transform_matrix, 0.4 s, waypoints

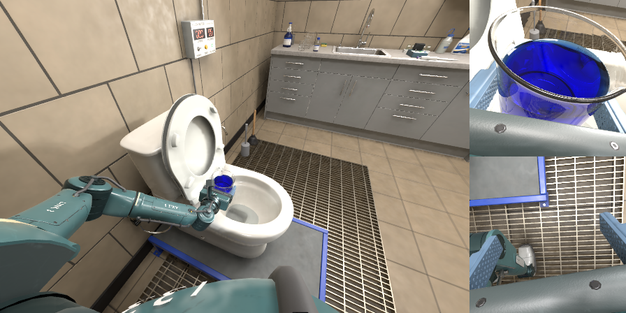R 201 -368 668, 33 1 -94, -2 -100 -1, 110. L 563 195 676, 95 -1 -31, -5 -99 -14, 89. Base. Head 15 40. Camera 112 22 1241, 74 20 -64, 26 -97 0
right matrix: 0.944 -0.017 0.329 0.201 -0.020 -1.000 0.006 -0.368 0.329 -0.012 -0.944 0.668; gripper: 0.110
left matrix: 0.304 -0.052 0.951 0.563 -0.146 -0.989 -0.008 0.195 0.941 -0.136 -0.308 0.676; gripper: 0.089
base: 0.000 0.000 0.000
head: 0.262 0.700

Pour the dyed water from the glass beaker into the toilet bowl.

right matrix: 0.945 -0.008 0.328 0.201 -0.012 -1.000 0.008 -0.368 0.328 -0.011 -0.945 0.667
left matrix: 0.296 -0.055 0.954 0.603 -0.317 -0.947 0.044 0.175 0.901 -0.315 -0.297 0.679; gripper: 0.079
